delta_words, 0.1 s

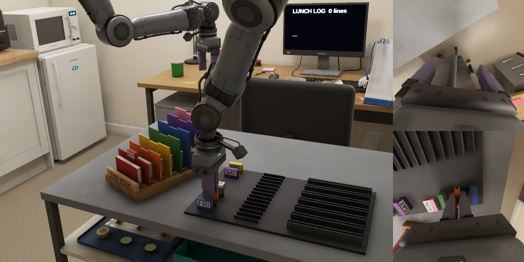R 14 532 943, 0 100 0, -44 0 -90, 11. L 31 362 1563, 0 100 0, -42 0 91, 94. Base. Camera 1410, -1 36 93, 100 4 0

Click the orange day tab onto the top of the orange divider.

R left 8 up 15 away 7 cw 1 close 11 L right 0
